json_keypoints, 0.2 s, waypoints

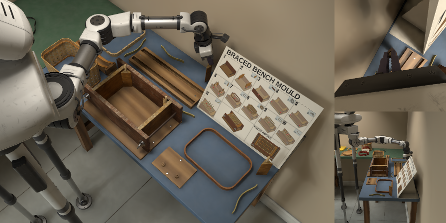R 868 129 145, 27 -12 -96, -43 -90 0, 8. Base. Camera 286 -673 1264, 23 49 -84, 90 -43 -1
{"arm": {"points": [835.7, 144.0, 259.7, 873.7, 141.8, 145.1, 861.8, 116.9, 144.9]}, "base": [0.0, 0.0, 0.000]}

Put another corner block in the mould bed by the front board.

{"arm": {"points": [831.0, 143.2, 301.8, 866.8, 136.7, 187.0, 858.2, 118.6, 187.0]}, "base": [-0.7, -0.2, 0.000]}
